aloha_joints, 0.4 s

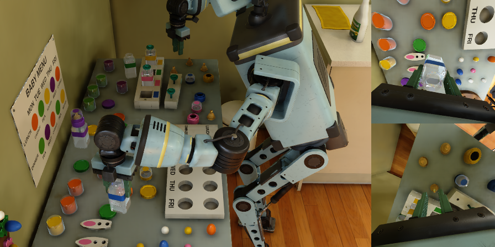R joints 119 51 -84 116 94 -96 14, 456 -228 109, 0 0 -100, -77 64 0, 26. L joints 124 81 -81 73 -94 104 -103, 436 652 154, -1 2 -100, -100 8 1, 47. Torso joints 394. Base. Camera 92 1408 1050, 15 -76 -63, -98 -20 0
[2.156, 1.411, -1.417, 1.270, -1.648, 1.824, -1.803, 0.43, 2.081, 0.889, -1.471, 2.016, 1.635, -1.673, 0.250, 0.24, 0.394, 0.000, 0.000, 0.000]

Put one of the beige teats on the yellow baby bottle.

[2.101, 1.385, -1.380, 1.563, -1.565, 1.818, -1.431, 0.33, 2.007, 1.110, -1.479, 2.141, 1.580, -1.632, 0.149, 0.24, 0.394, 0.000, 0.000, 0.000]
